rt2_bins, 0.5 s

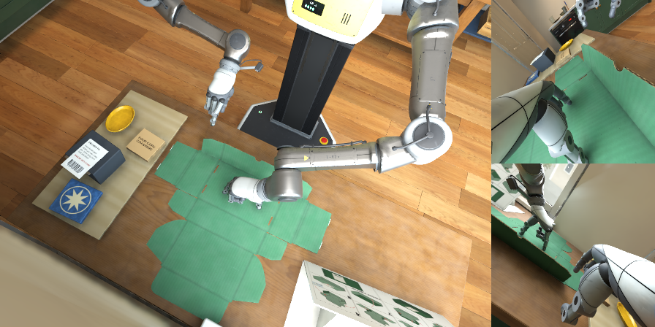R 451 -185 95, 34 2 -94, 94 4 34, 45, tips 12 9 132, 16 93 134, 7 47 80, -11 44 71. L 640 2 15, 4 -1 -100, -11 99 -2, 71, tips 9 10 132, 16 -108 135, 6 -47 80, -11 -44 71. Base. Camera 1016 106 989, -45 -13 -88, -44 89 9

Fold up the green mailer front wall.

0 161 128 82 129 125 124 146 128 131 127 128 126 128 128 128 128 128 128 128 128 128 128 128 128 128 118 128 128 128 128 128 128 128 128 128 128 128 128 128 128 128
